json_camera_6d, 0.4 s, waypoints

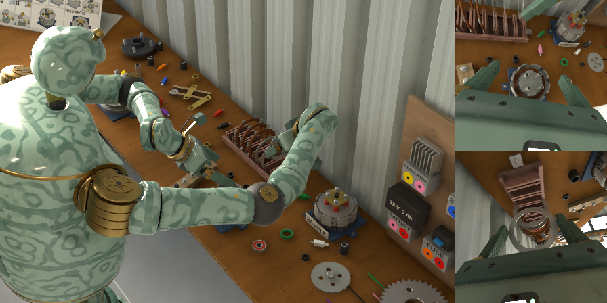R 150 -13 1912, -31 27 91, -83 38 -40, 90. L -15 46 1835, 73 41 55, 31 53 -79, 110. Base. Camera 1363, -4 -76 -65
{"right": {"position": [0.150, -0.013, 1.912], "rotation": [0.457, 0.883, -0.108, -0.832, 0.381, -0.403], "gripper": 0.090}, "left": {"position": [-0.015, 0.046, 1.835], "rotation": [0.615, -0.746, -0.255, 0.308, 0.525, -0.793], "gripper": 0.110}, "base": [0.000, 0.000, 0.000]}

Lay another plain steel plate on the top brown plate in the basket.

{"right": {"position": [0.118, -0.001, 1.846], "rotation": [0.524, 0.673, -0.522, -0.847, 0.346, -0.404], "gripper": 0.084}, "left": {"position": [-0.005, -0.017, 1.904], "rotation": [0.477, -0.777, 0.411, 0.704, 0.057, -0.708], "gripper": 0.110}, "base": [0.000, 0.000, 0.000]}
